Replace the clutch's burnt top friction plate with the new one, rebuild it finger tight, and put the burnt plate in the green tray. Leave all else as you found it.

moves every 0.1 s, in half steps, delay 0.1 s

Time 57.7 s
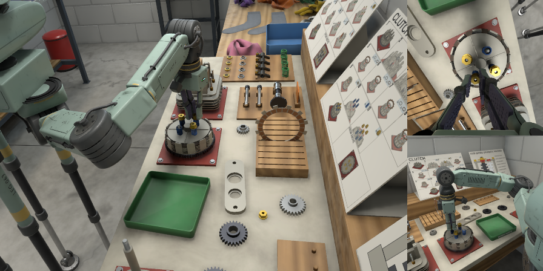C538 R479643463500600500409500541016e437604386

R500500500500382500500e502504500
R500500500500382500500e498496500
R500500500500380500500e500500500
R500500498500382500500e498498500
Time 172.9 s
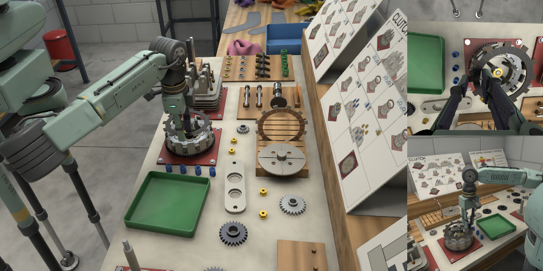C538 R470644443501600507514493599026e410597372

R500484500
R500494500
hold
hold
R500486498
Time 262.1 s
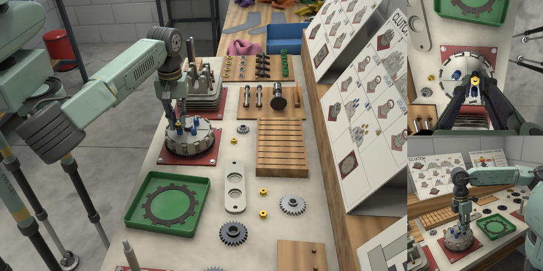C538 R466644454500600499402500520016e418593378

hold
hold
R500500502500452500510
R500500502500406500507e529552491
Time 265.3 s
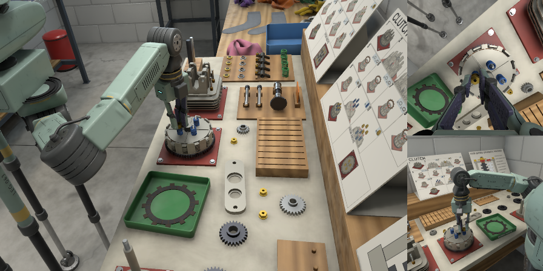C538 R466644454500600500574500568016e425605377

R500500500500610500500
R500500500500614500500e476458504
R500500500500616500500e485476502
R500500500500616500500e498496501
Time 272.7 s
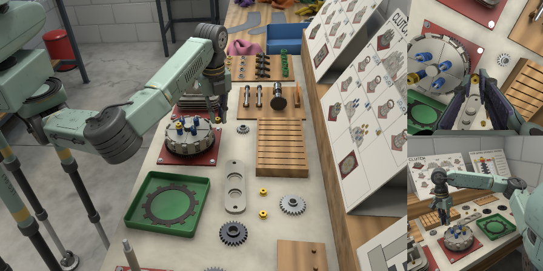C538 R494646462500600500588500548016e441605391

R470476503500390500500e491488496
R470478503500388500500e491492494
R472480503500390502500e491486496
R470482503500390502500e495496497
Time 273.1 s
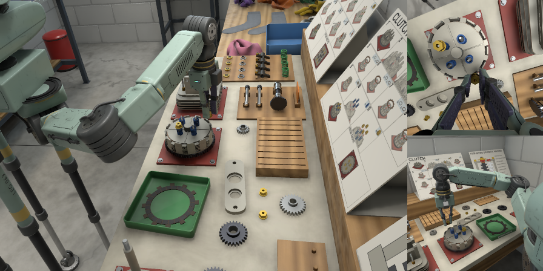C538 R488641462500600500535499594016e439604389

R470480503500390500500e489488495
R470482503500390500500e493496496
R470482503500392500500e505516497
R474492504500398500500e511530497
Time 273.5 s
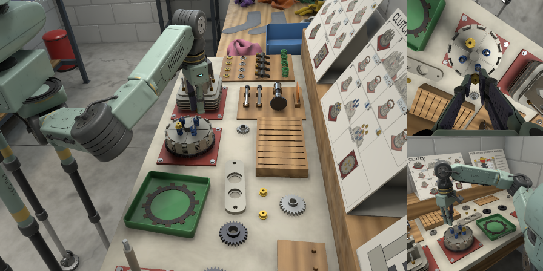C538 R482637463500600500455500589016e437602388

R485510502500434502500e501508496
R494524500500472502500e489490493
R498520500e489488495
hold
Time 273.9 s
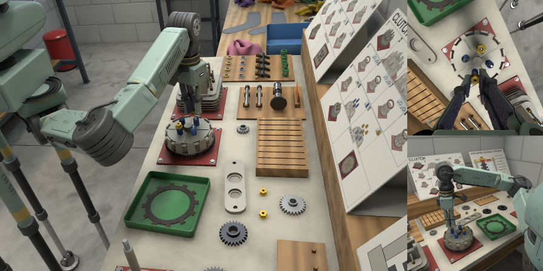C538 R479640463499600500424500565016e438604387

hold
hold
R500506500
R502514500
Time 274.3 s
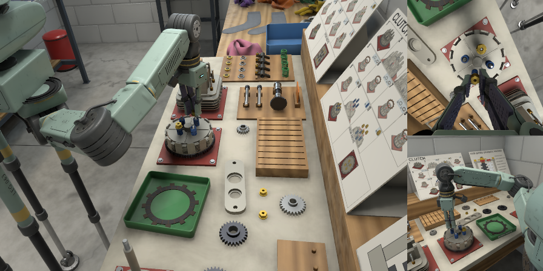C538 R479640463499600500424500565016e437603387

R502516500
R500514500
hold
R500502500
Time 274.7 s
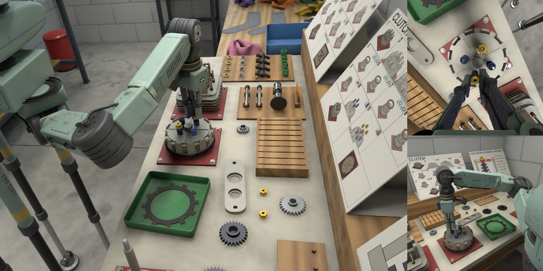C538 R479643463499600500424500565016e437605387

R500502500
hold
R500502500500508500500
R500502500500548500500
R500502500500592500500
R500502500500614500500
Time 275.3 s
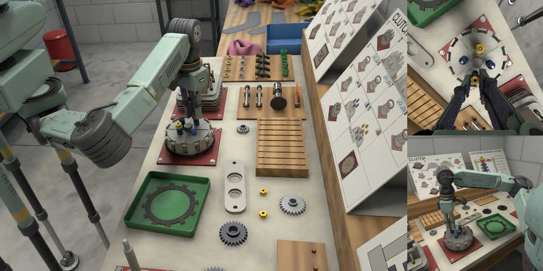C538 R479643463499600500434500575016e436604387

R500502500500620500500
R500502500500620500500e487474503
R500502500500620500500e498496500
R500502500500620500500e498496500
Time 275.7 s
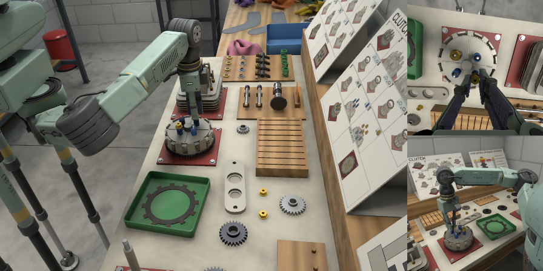C538 R479643463500600500513500599016e432596387

R500502500500620500500e500502500
R500502500500620500500e498496501
R500502500500620500500e500500500
R500502500500618500500e504508499
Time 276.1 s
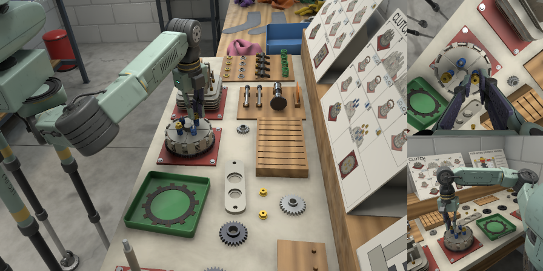C538 R479643463500600501585500552016e432595387

R500502500500620500500e502502500
R500502500500618500500e502502500
R500502500500620500500e500500500
R500502500500620500500e500498502
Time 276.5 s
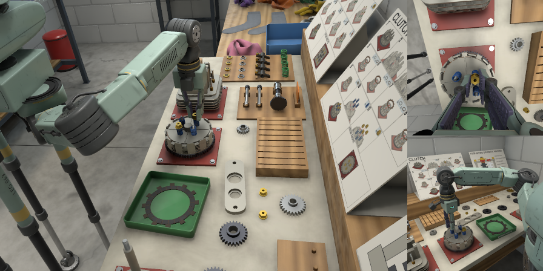C538 R479643463501600500595500468016e432596387

R500502500500618500500e500502500
R500502500500620500500e498496501
R500500500500620500500e502500500
R500500500500620500500e504506499
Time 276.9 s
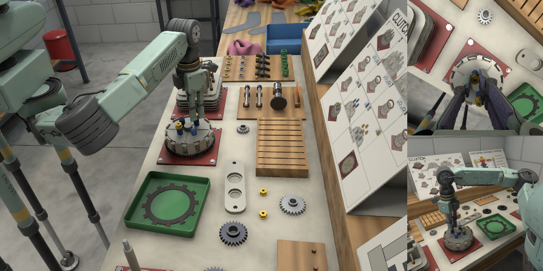C538 R479643463501600500536500407016e432595387

R500500500500618500500e502502500
R500500500500622500500e502504500
R500500500500620500500e498494501
R500500500500618500500e500500500
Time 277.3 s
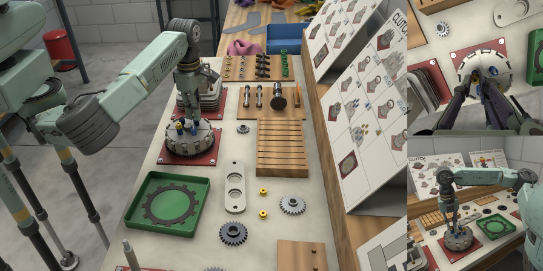C538 R479643463500600499450500413016e433596387

R500500500500620500500e494488500
R500500500500620500500e498496500
R500500500500612500500e494488500
R500500500500568500500
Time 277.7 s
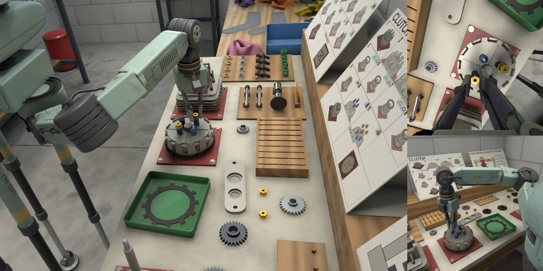C538 R479643463500600499400500494016e432594387

R500500500500526500500
hold
hold
R500500500500452500510
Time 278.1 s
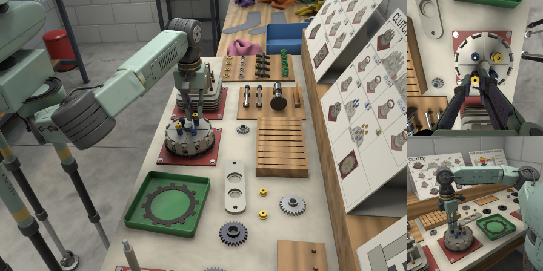C538 R479643463500600500401500514016e431592388

R500500500500402500507
R500500500500384500500e526554494
R500500500500384500500
R500500500500382500500e517536498
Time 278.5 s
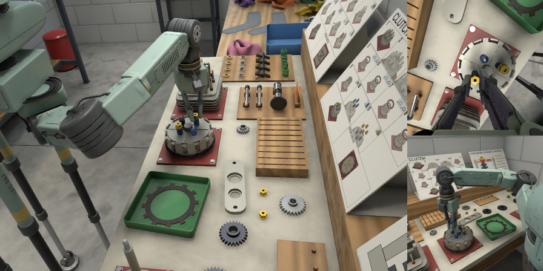C538 R479643463500600499409500460016e434599387

R500500500500382500500e507516498
R500500500500380500500e497498497
R500502500500384500500e500502500
R500500500500384500500e496496499
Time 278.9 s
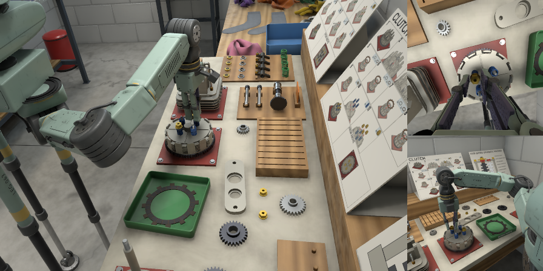C538 R479643463500600499473500404023e436603386

R500500502502380500500e500506498
R500500500500380500500e498498500
R500500500500384500500e500500500
R500500500500382500500e498496500
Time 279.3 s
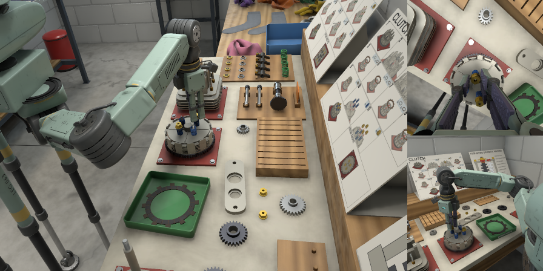C538 R479643463501600500555500417023e436604386

R500500500500382500500e502504500
R500500500500380500500e502502500
R500500500500382500500e500496502
R500500500500384500500e500500500
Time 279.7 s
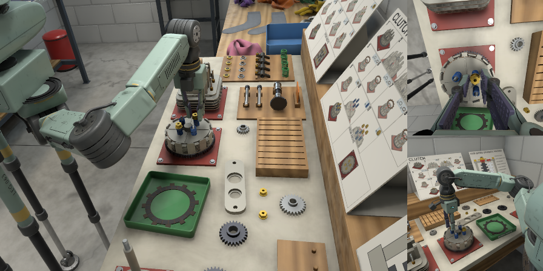C538 R479643463500600501599500489023e436604386

R500500500500384500500e502502500
R500500500500380500500e504506501
R500500500500384500500e498494501
R500500500500384500500e500498502
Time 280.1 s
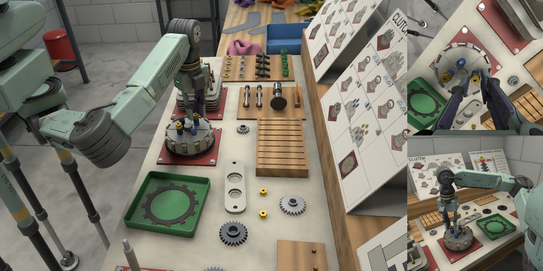C538 R479643463500600501565500576023e436604386

R500500500500380500500e500494502
R500500500500380500500e504504501
R500500500500390500477e498496500
R500500500500430500500
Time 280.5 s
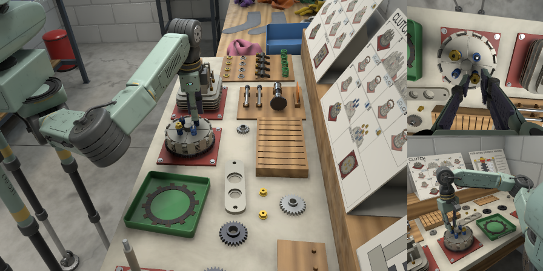C538 R479643463500600500494500600023e437604386

hold
R500500500
R500500500500500500500
hold
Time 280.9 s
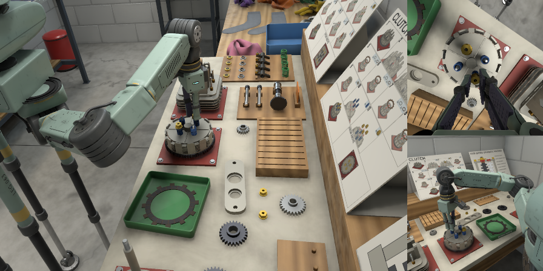C538 R479643463499600500464500593016e436604386

hold
hold
R500500502500508500500
R500500502500550500500
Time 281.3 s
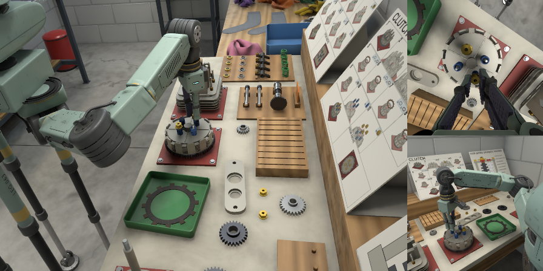C538 R479643463499600500463500593016e436604386

R500500502500594500500e479458501
R500500500500614500500
R500500500500618500500e485472502
R502500500500618500500e498496501
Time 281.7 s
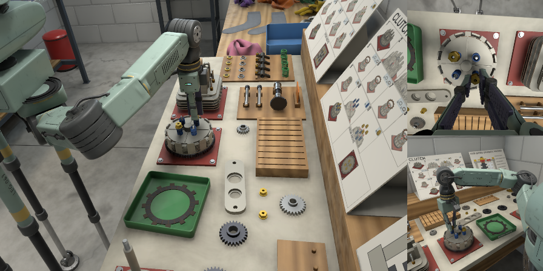C538 R479643463499600500520500598016e433597387

R502500500500620500500e500500500
R502500500500620500500e502502500
R502500500500620500500e498494501
R502500500500620500500e502502500
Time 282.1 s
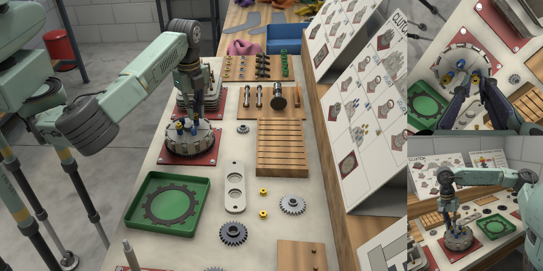C538 R479643463500600501593500537016e432595387

R500500500500618500500e500498500
R500500500500620500500e500496502
R500500500500622500500e504506501
R500500500500620500500e502502500
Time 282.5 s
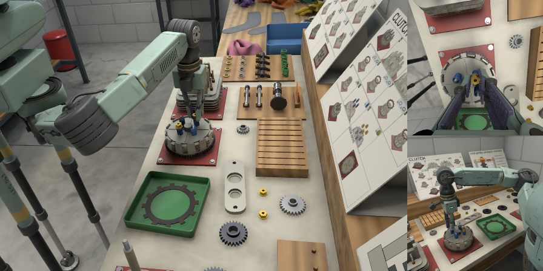C538 R479643463500600501592500462016e432595387

R500500500500620500500e501500502
R500500500500622500500e500498502
R500500500500618500500e498494501
R500500500500620500500e500498500
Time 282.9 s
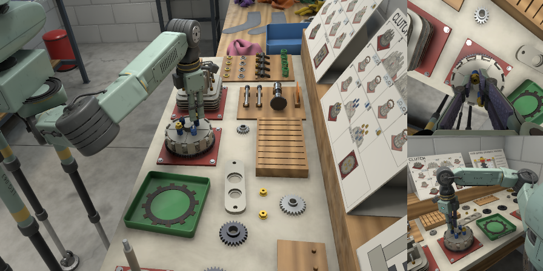C538 R479643463501600500529500404016e432596387

R500500500500618500500e504504501
R498500500500618500500e502504500
R498500500500618500500e502504499
R498500500500622500500e496494499
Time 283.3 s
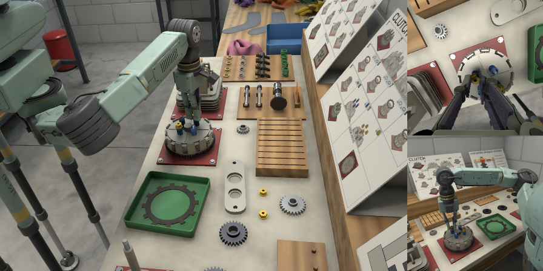C538 R479643463501600499445500416016e432596387

R498500500500620500500e498494501
R500500500500622500500e494490500
R500500500500612500500
R500500502500570500500
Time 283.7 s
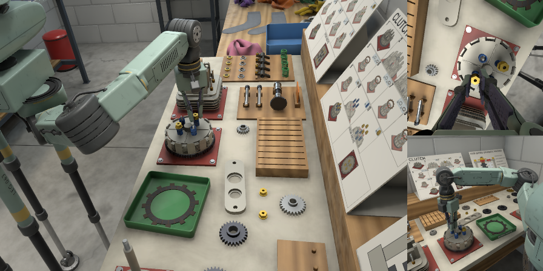C538 R479643463500600499400500501016e431592388

hold
R500500502500504500500
hold
hold
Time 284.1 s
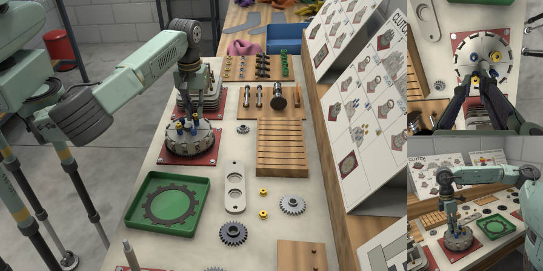C538 R479644463500600499402500522016e430591388

R500500502500452500510
R500500502500404500507e523546491
R500500502502384500500
R500500500500382500500
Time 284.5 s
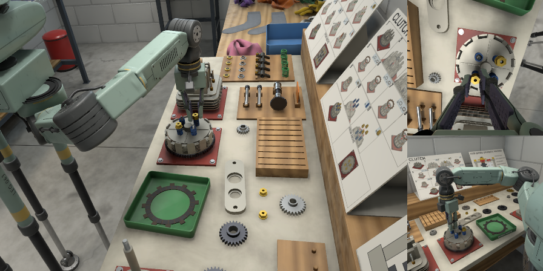C538 R479643463500600499401500489020e432595387

R500500498500386500500
R500500500500386500500e511524499
R500500500500384500500e506514500
R500500500500386500500e498496500
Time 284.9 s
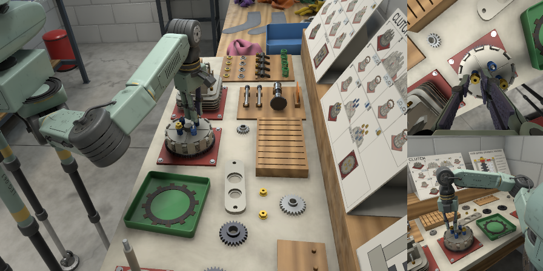C538 R479643463500600500444500417023e436604386

R500500500500384500500e500500500
R500500500500384500500e498498500
R500500500500384500500e498498500
R500500500500386500500e498498500
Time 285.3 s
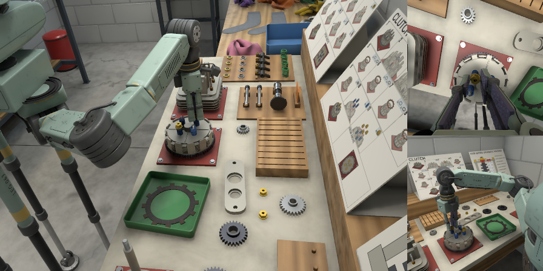C538 R479643463500600500526500403023e436604386

R500500500500384500500e500502498
R500500500500384500500e502506499
R500500500500384500500e500504498
R500500500500382500500e500502500
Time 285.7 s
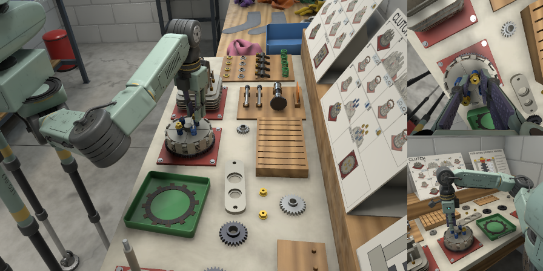C538 R479643463500600500589500455023e436604386

R500500500500384500500e496492499
R500500500500386500500e502502500
R500500500500386500500e500500500
R500500500500384500500e502504500
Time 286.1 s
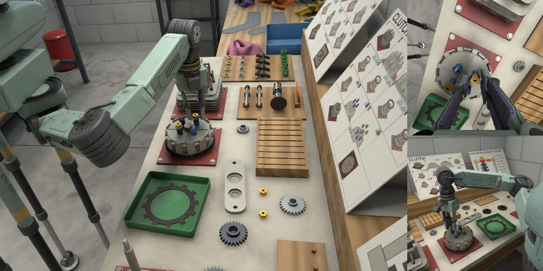C538 R479643463500600500592500538023e436604386

R500500500500384500500e498494501
R500500500500386500500e502504500
R500500500500386500500e500498500
R500500500500390500477
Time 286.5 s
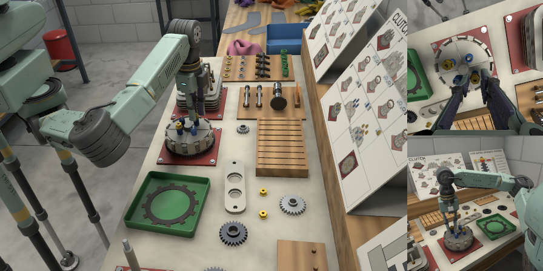C538 R479643463500600500532500595023e436604386

R500500500500432500500e504508501
R500502500500474500500
hold
hold
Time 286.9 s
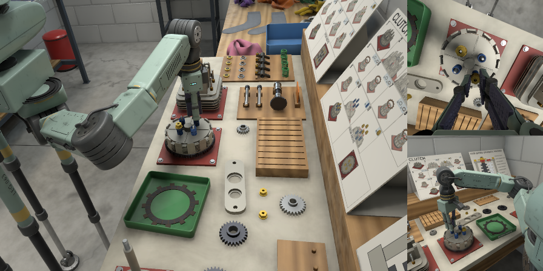C538 R479643463500600500480500598017e437605386

hold
R500500502500510500500
R500500502500548500500
R500500502500592500500
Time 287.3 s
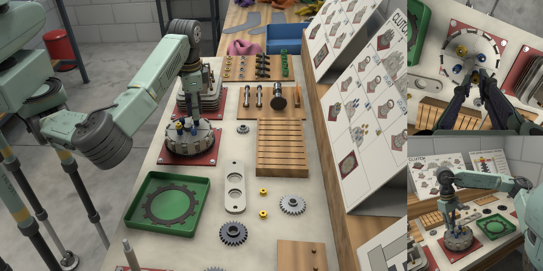C538 R479643463500600500482500598016e437605386

R500500502500612500500
R500500502500616500500
R500500502500618500500e487474503
R500500502500616500500e496490501
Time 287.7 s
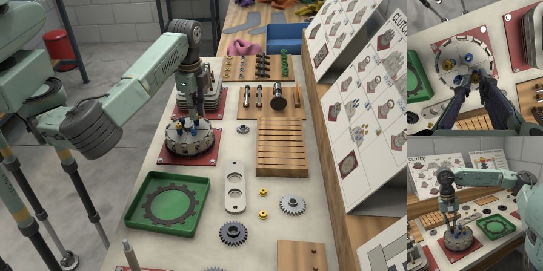C538 R479644463500600500554500584016e433597387

R500500502500614500500e500498500
R500500502500614500500e502502500
R500500502500616500500e498498500
R501500502500616500500e502502500
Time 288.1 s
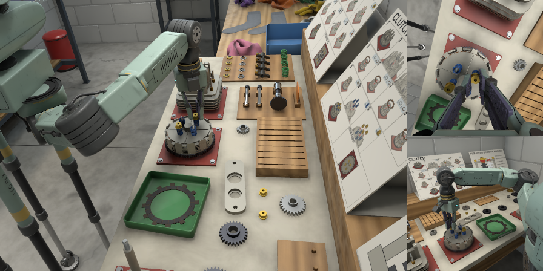C538 R479644463500600500599500515016e432596387

R502500500500614500500e500498500
R502500500500614500500e500500500
R502500500500618500500e500500500
R502500500500616500500e500498500
